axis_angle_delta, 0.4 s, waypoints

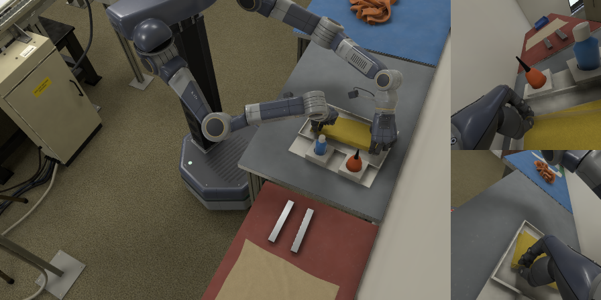R 510 88 30, 3 -15 -99, -21 97 -15, 0, tips 16 38 124, 23 50 126, 7 49 125, -10 43 56, -22 42 50. L 705 140 28, 9 -11 -99, -61 78 -14, 0, tips 16 -35 123, 23 -47 125, 7 -46 124, -10 -43 56, -22 -42 51. Base. Camera 991 -594 1135, -48 29 -82, 66 74 -13

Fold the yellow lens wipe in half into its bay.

right position: 0.2 -0.7 0.0; rotation: 0.90 0.38 -0.21 0.1; gripper: 0.0; thumb: 0.1 1.5 -0.6; index: -0.3 -1.0 -0.4; middle: -0.2 -0.7 -0.4; ring: 0.0 0.0 0.0; little: 0.0 0.0 0.0
left position: 0.0 0.0 0.0; thumb: 0.1 -1.5 -0.5; index: -0.3 0.8 -0.3; middle: -0.2 0.6 -0.4; ring: -0.1 0.1 0.0; little: 0.1 0.1 0.0
base: 0.0 0.0 0.0
